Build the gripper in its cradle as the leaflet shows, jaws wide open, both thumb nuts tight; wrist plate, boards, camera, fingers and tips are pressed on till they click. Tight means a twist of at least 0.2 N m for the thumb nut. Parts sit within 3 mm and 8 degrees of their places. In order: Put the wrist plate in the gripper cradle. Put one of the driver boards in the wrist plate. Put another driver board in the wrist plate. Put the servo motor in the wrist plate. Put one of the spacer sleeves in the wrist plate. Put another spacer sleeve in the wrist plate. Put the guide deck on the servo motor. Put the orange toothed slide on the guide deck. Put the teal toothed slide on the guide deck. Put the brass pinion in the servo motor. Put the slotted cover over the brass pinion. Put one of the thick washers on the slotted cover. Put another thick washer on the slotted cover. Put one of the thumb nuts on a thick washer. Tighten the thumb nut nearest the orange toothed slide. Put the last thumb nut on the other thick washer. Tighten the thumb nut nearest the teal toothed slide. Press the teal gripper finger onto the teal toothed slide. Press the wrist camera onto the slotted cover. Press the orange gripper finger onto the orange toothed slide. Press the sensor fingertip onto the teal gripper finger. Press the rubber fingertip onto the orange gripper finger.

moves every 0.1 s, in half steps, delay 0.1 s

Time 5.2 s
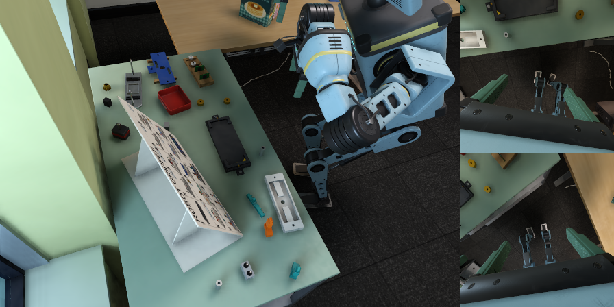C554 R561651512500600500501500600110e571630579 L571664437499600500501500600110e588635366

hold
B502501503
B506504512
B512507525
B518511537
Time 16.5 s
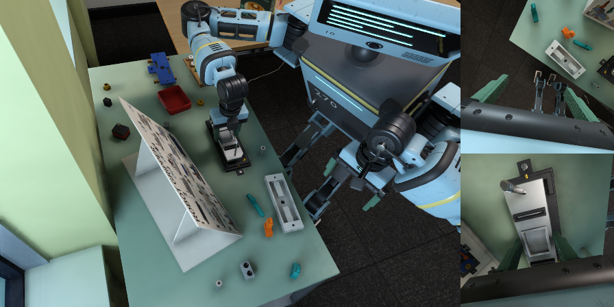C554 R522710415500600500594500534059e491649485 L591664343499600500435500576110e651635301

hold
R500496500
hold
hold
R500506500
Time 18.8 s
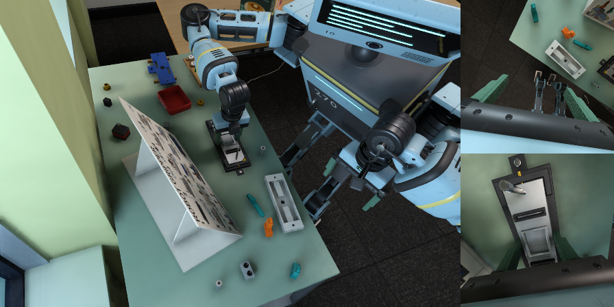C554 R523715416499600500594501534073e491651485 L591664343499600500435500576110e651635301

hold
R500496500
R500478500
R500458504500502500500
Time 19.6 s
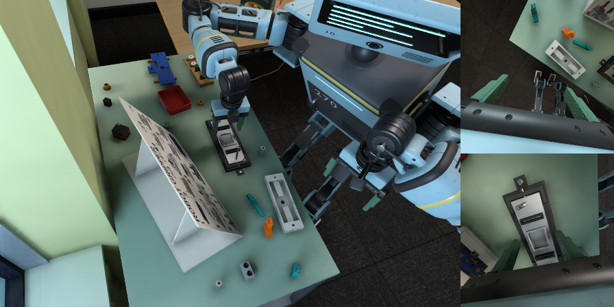C554 R520704423499600500598501520071e492646495 L591664343499600500435500576110e651635301

R468484598500554498500
R466490604500556500460
R466492604500558500460
R466494602500558500460
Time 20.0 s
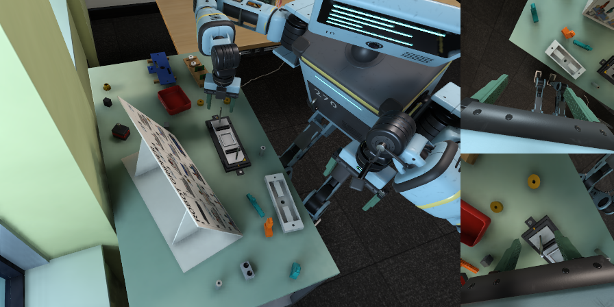C554 R513701446500600500597500478052e503647522 L591664343499600500435500576110e651635301

R468496602502558500471
R466498604502558500500
R466500604500558500500e588506590
R466502604500558500500e592512580
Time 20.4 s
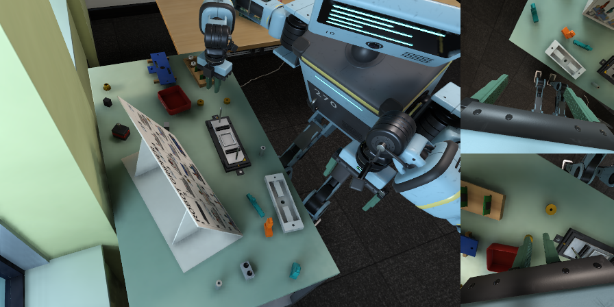C554 R507701468500600500579501438023e521648543 L591664343499600500435500576110e651635301

R468506600500556500500e588512564
R470508594500552500500e582512552
R474512574500542500500
R482514552500530500500
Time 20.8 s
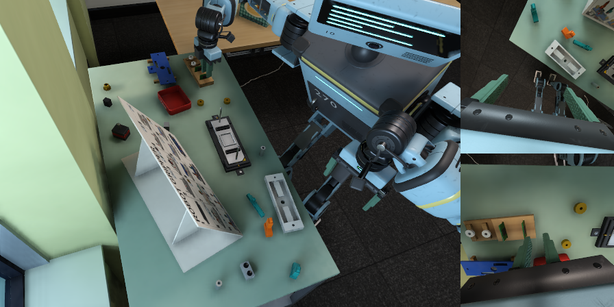C554 R501702486500600500552500415023e536650553 L591664343499600500435500576110e651635301

R492510526502514500500
R498504508
hold
R500500500500500500500
R500504500
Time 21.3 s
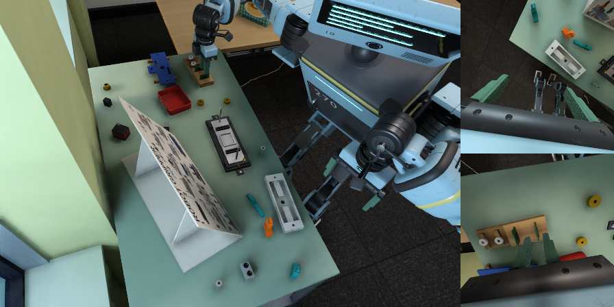C554 R500704491500600501544501410023e541650556 L591664343499600500435500576110e651635301

R500520500
R502538502
R502540502
R500530500
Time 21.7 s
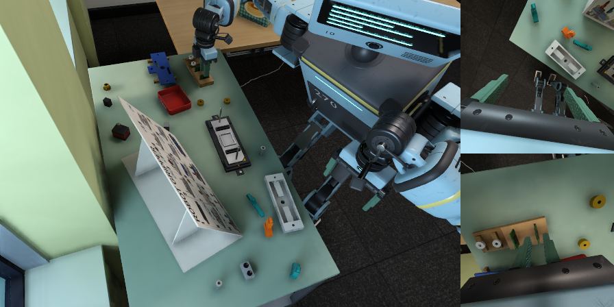C554 R500709492500600501544500410023e541649556 L591664343499600500435500576110e651635301

R500516500
hold
hold
R500498500500500500477
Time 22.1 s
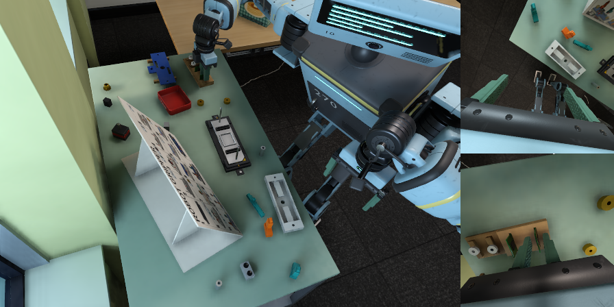C554 R500712492500600500544500410023e541649556 L591664343499600500435500576110e651635301

hold
R500500500
hold
R500498500
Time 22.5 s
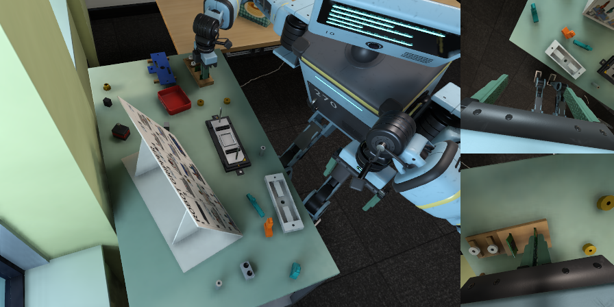C554 R500712492500600500544500410004e541649556 L591664343499600500435500576110e651635301

R500488500
R500476500
R500466500e500508498
R500460500
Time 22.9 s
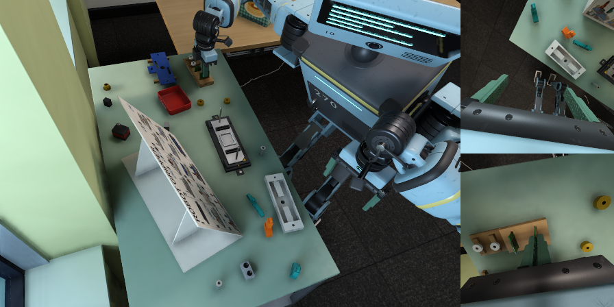C554 R500707492500600500544500410004e541650556 L591664343499600500435500576110e651635301

R500460500
R500466500
R500480500
hold
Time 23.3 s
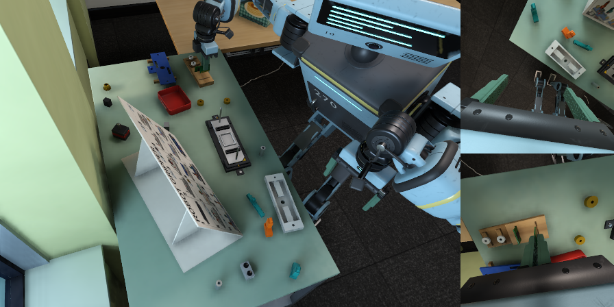C554 R500701492500600500544500410004e541650556 L591664343499600500435500576110e651635301

R500500500
hold
R500498496
R502488482
R506476462
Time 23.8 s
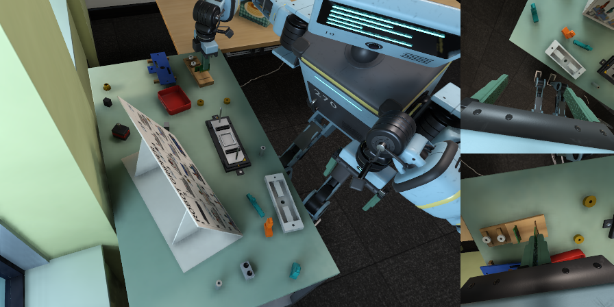C554 R500699490500600500544500410004e540650555 L591664343499600500435500576110e651635301

R512470434
R514468414500502498500
R518468404500504498500
R520470400
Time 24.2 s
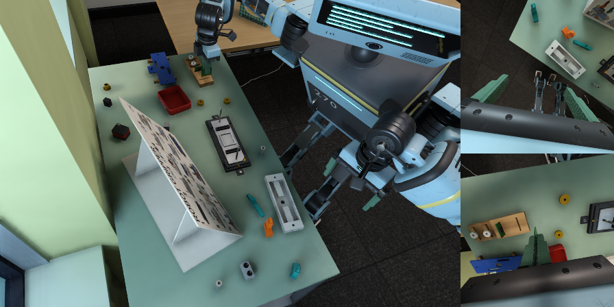C554 R503692473500600501542500409004e524648546 L591664343500600500435500576110e651635301

R524472402500504500500
R528474402
R530478402500504498500e426478406 Le500500502
R532484402500504498500e438474400
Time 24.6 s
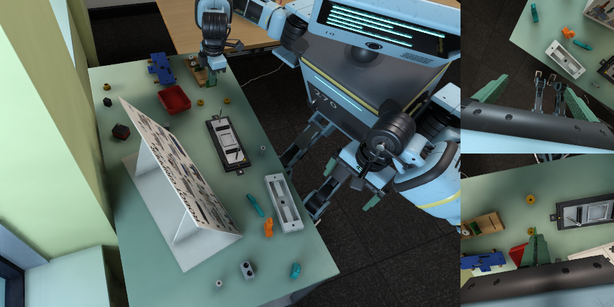C554 R508687452501600501540501408004e506644527 L591664343500600499435500576110e651635301

R534490402500504500500
R538498402500504500500
R540508402
R540518406498504500500e470490392
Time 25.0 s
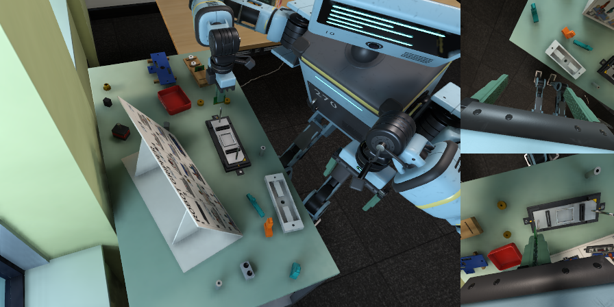C554 R516687430501600501538501407004e495641503 L591664343500600500435500576110e651636301

R540528408
R538536412500502500500
R536548418500502498500
R532556428
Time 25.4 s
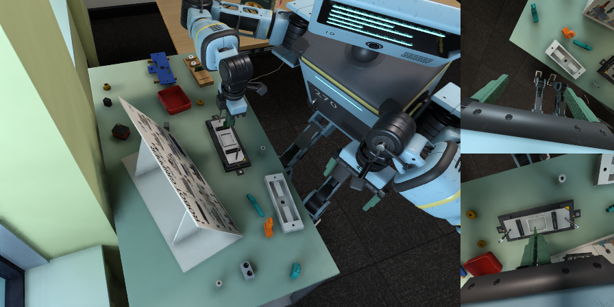C554 R523693413501600502536501407004e491641485 L591664343500600500435500576110e651636301

R522556452498502500500
R510546476
R504526492
R500510498
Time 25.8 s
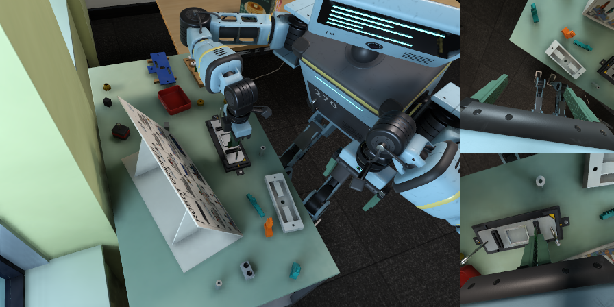C554 R527704404501600501535500406004e491647472 L591664343500600500435500576110e651636301

hold
hold
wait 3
R500498502
hold
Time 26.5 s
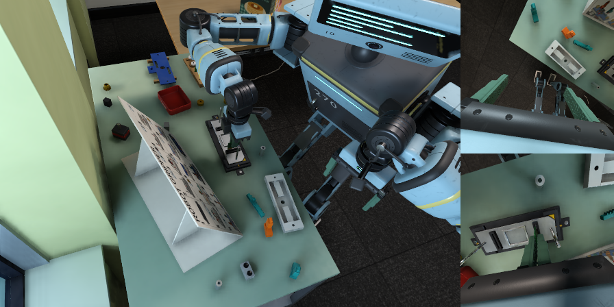C554 R527704404501600501535500406004e491647472 L591664343499600500435500576110e651636301

hold
hold
R500510498
R502518498500502502500
R502520500e500502498
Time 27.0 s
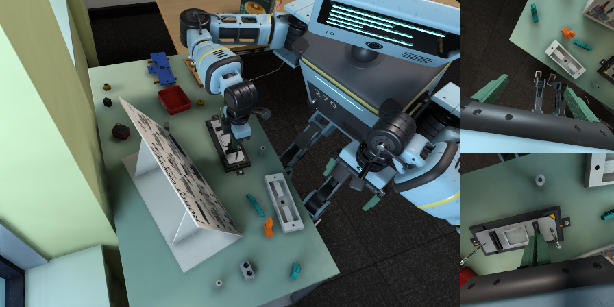C554 R527706404501600501534500406004e491648471 L591664343499600500435500576110e651636301

R500518500
R498518500
R500518500
R500512500
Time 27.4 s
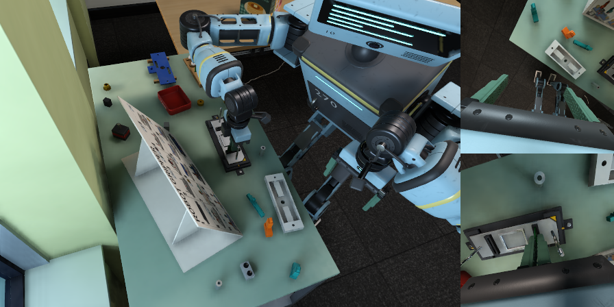C554 R527709404500600500534500406004e491649471 L591664343499600500435500576110e651635301

hold
hold
R500506500
R500500500
R500498500
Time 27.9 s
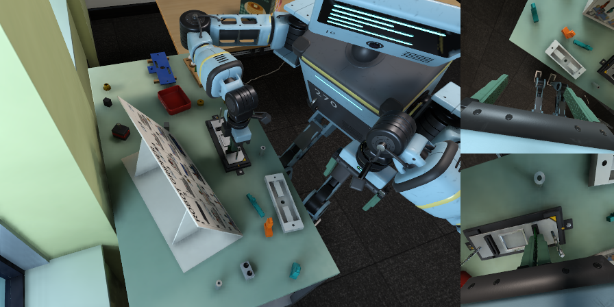C554 R527709404500600500534500406004e491649471 L591664343499600500435500576110e651636301

hold
hold
R500498500500500500514
R500498500500500500512
hold
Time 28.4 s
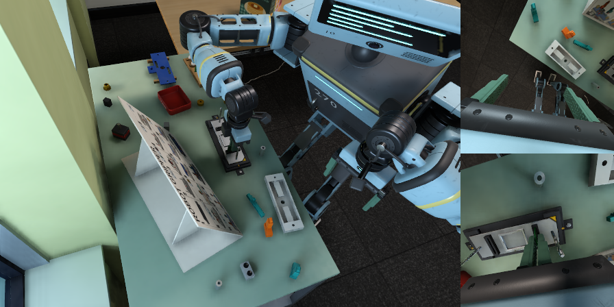C554 R527709404500600500534500406017e491649471 L591664343499600500435500576110e651635301

hold
R500488500
R500466500
R496446512500500500507
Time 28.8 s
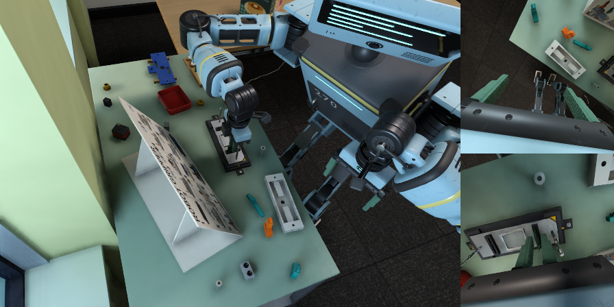C554 R527707404500600500534500406016e491647471 L591664343499600500435500576110e651635301

R492438532500498500500
R484444558
R476456584502498498500
R472470598502496498500e508488612
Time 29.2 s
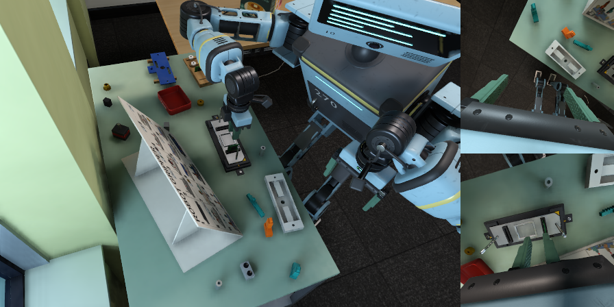C554 R525695410500600500535500406023e491643479 L591664343499600500435500576110e651635301

R470482602500496500500e518492622
R468492604500496500500
R466498606
R464502606502496500500
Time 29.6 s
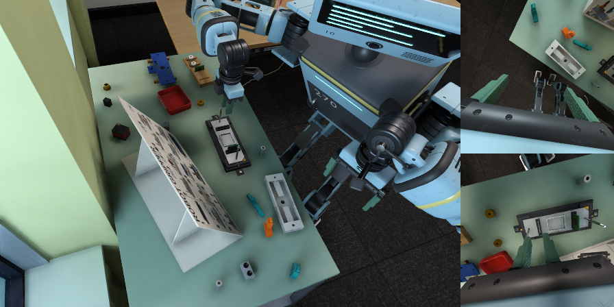C554 R518691435500600500538500407023e498643512 L591664343499600500435500576110e651636301

R464506604
R464510602500496500500
R462512602500496500500
R462516602
